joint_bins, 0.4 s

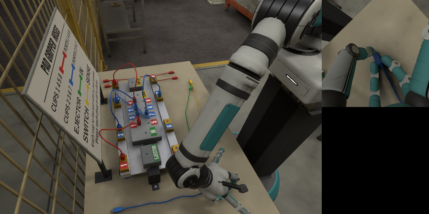R joints -31 69 74 23 75 20, 417 328 23, -68 3 -73, 73 -4 -68, 21, tips 0 -16 147, 112 -37 129, 13 15 146, -13 15 146, -113 -36 129. Torso joints 806. Base. Camera 696 521 668, -16 -67 -73, -97 22 1

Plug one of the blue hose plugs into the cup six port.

128 128 128 128 128 128 31 128 133 128 128 128 128 128 128 128 128 128 128 128 128 128 128 128 128 128
